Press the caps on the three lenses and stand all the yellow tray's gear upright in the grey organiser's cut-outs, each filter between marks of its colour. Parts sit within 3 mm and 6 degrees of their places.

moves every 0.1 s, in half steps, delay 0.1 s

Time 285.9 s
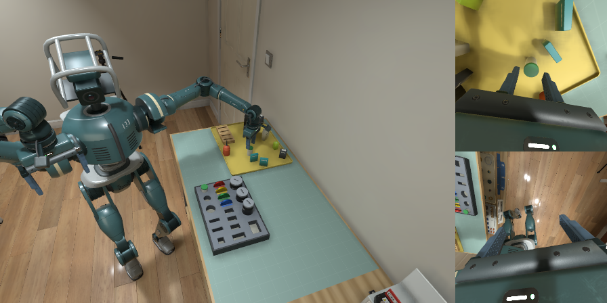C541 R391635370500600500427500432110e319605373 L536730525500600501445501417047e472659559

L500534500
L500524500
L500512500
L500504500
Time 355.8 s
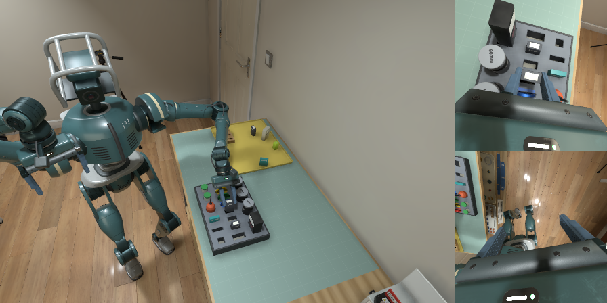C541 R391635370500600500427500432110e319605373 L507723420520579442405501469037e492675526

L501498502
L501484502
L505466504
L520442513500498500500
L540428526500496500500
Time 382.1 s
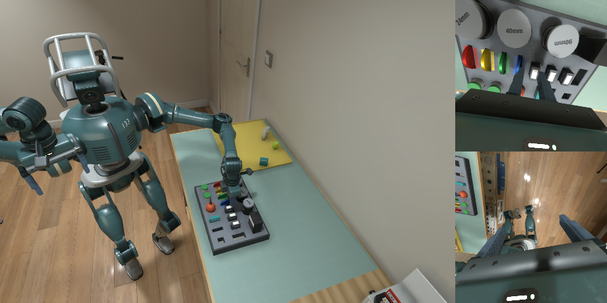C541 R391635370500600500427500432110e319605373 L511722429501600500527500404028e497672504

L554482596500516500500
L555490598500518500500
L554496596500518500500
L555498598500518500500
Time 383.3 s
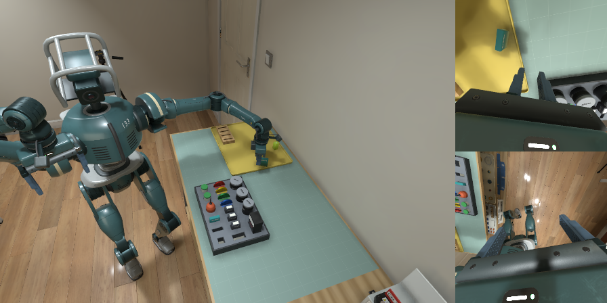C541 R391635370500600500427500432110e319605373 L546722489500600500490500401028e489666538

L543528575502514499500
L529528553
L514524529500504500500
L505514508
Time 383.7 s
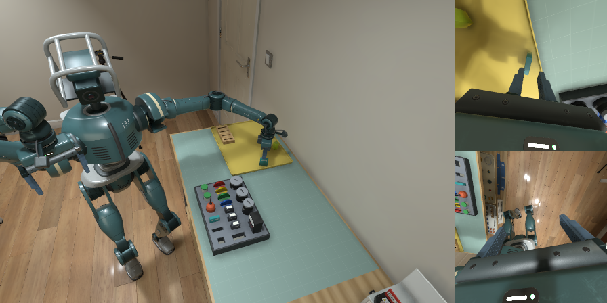C541 R391635370500600500427500432110e319605373 L553727503500600500482501402028e488667539

L501504502
hold
hold
L500512500
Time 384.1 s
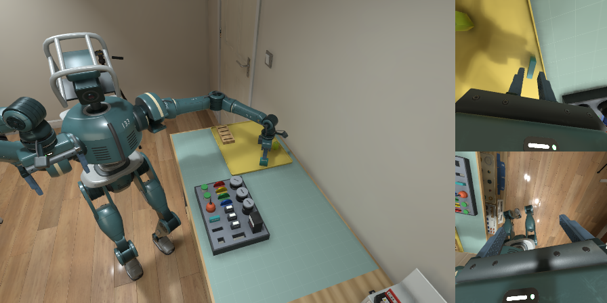C541 R391635370500600500427500432110e319605373 L554728503500600500481501402028e488667539

L500522500502498499500
L500532500
L502534499
L502528499
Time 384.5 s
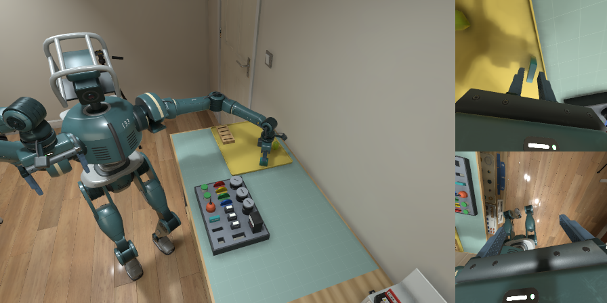C541 R391635370500600500427500432110e319605373 L554734504501600501482501402028e488669538

L500518500
hold
hold
hold
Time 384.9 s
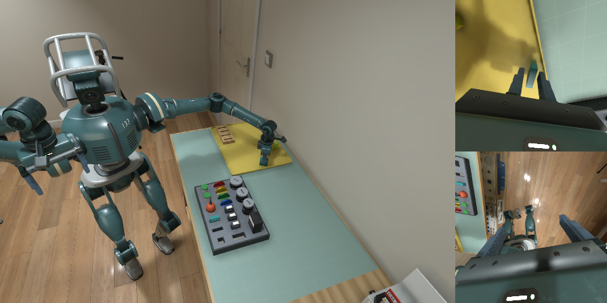C541 R391635370500600500427500432110e319605373 L554736504501600501482501402028e488669538

L500500500500500500481
hold
hold
hold
hold
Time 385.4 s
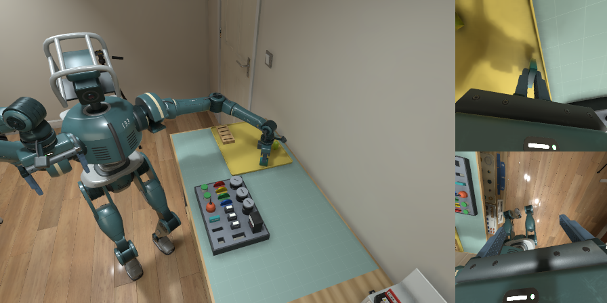C541 R391635370500600500427500432110e319605373 L554736504501600501482501402012e488669538

hold
L499500498500500500496
hold
L500500500
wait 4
L500484500
L499468498
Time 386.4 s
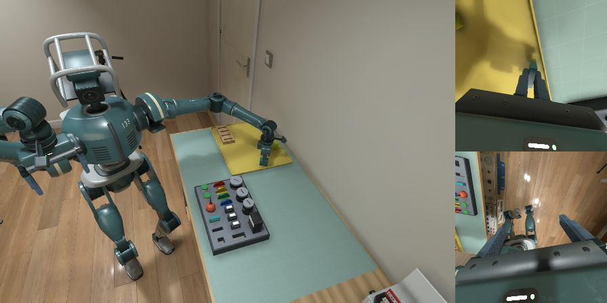C541 R391635370500600500427500432110e319605373 L554736503501600501482501402012e488669538

L496450490500498500500
L489442479
L476442454500494500500
L462448429500490500500e504486495
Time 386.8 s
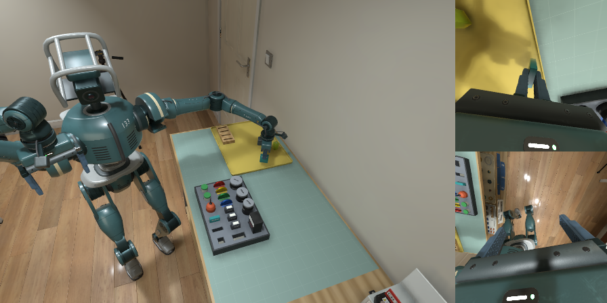C541 R391635370500600500427500432110e319605373 L553727501501600501483501402012e488667539

L453458414500488500500
L449466409498488501500
L449474409499488503500
L449476405499488503500
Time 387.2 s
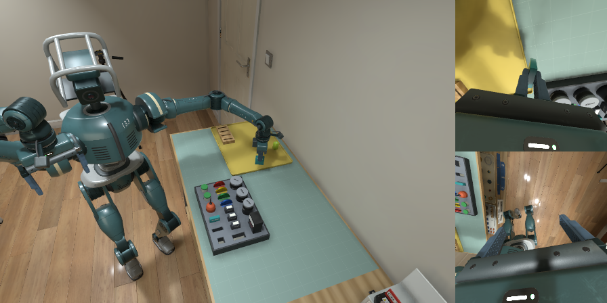C541 R391635370500600500427500432110e319605373 L542717483501600501492501400012e490666535

L449480405500488500500
L448484407500488500500
L447486406500486500500
L448488403500486500500
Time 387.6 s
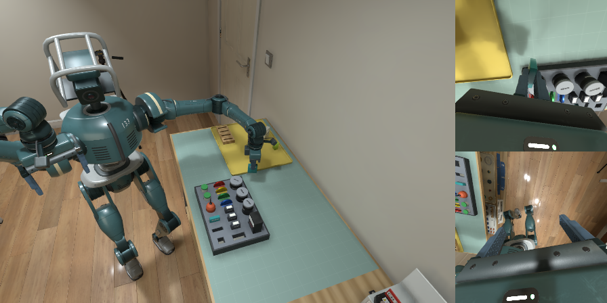C541 R391635370500600500427500432110e319605373 L531713463501600501501501400012e494667525

L449492405500488500500e517500437
L448494407498488501500
L447494406498488501500
L446498404500488500500
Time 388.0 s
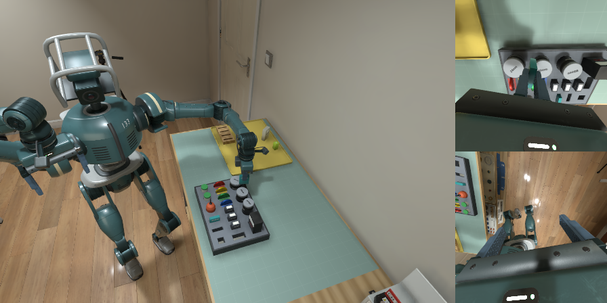C541 R391635370500600500427500432110e319605373 L521712443501600501510501401012e497668511

L447502406500486500500
L447504406500486500500
L449508405498488501500
L449512405500488500500
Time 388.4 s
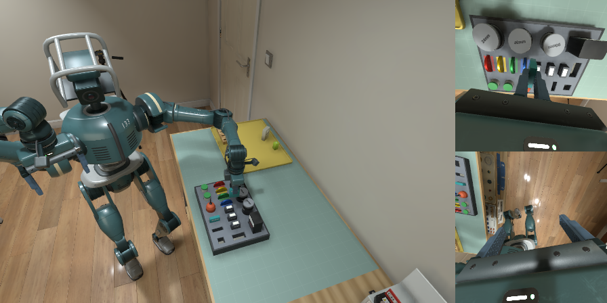C541 R391635370500600500427500432110e319605373 L509712423501600501519501402012e497670493

L449520409499488498500
L450528411499488498500
L458540422498490501500
L466548439498492501500
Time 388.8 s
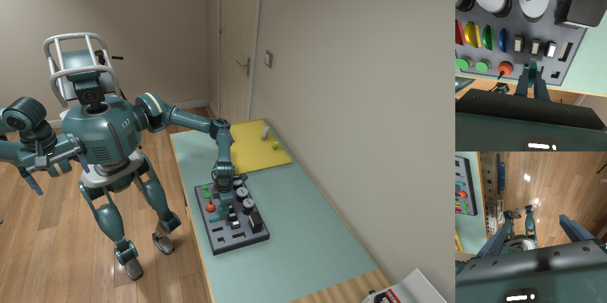C541 R391635370500600500427500432110e319605373 L499717404501600501528500404012e493672476

L480544465
L493534485499498498500
L500518496
hold
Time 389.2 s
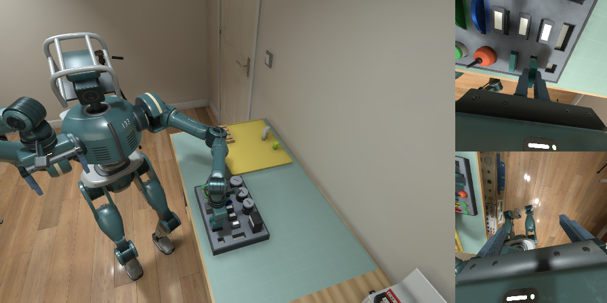C541 R391635370500600500427500432110e319605373 L495725398501600500531500405012e490675472

hold
hold
L501504502
L502508499501498502500
L502514499
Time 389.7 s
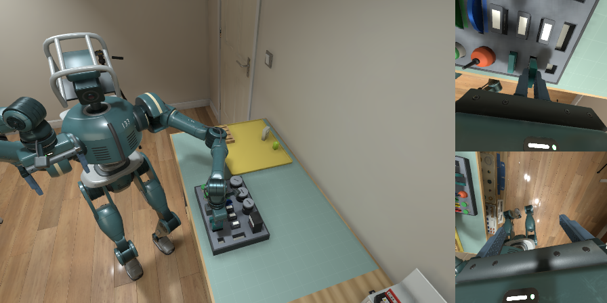C541 R391635370500600500427500432110e319605373 L495726398501600500531500405012e490676472

L500516500
L500522500
L500526500
L500528500
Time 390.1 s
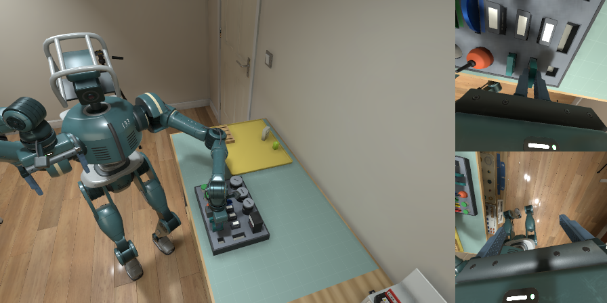C541 R391635370500600500427500432110e319605373 L496730398500600501531500405012e490678472

L500526500
L500520500
L500514500
L500508500
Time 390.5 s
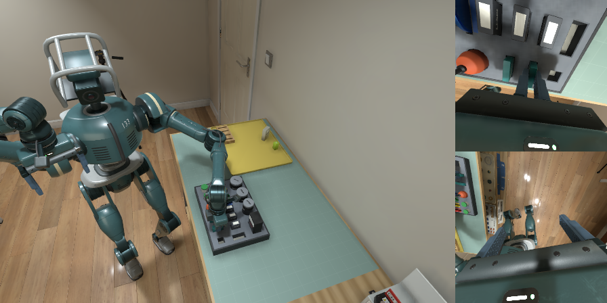C541 R391635370500600500427500432110e319605373 L496735398500600501531500405012e489680472

hold
hold
L500500500500500500510
L500500500500500500509
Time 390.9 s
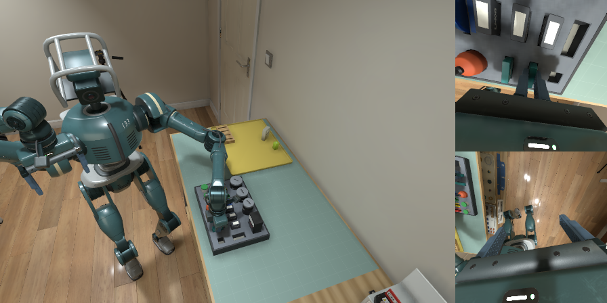C541 R391635370500600500427500432110e319605373 L496735398500600501531500405014e489680472

hold
hold
L500492500
L500476500
L503462508
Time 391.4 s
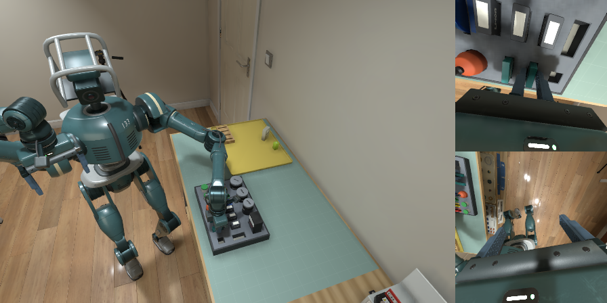C541 R391635370500600500427500432110e319605373 L495734398500600501531500405021e490679472

L507458522500498500500
L518460543499496498500
L529470572501492497500
L538476594502490496516
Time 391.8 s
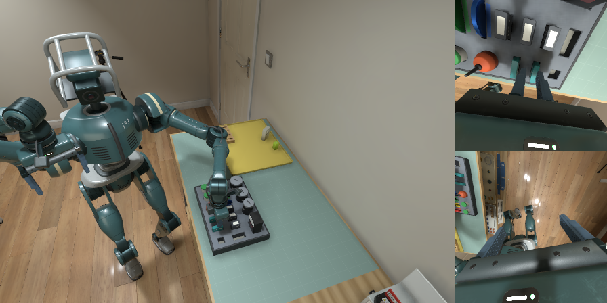C541 R391635370500600500427500432110e319605373 L497727402501600500533500405021e492676476

L542482604502490496500
L542484604502488496500
L542488604503488498500
L541490602503490498500
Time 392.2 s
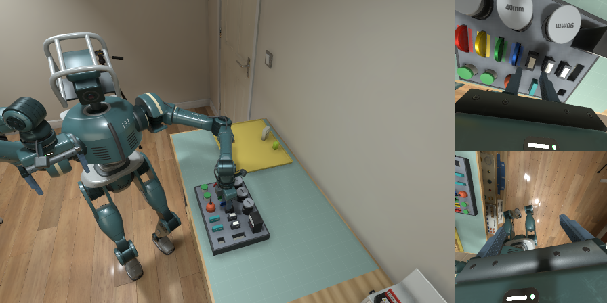C541 R391635370500600500427500432110e319605373 L507722425504600501541500409037e497674500

L542490604502490496500
L542490604502488496500
L542490604502488496500
L541492602502490496500
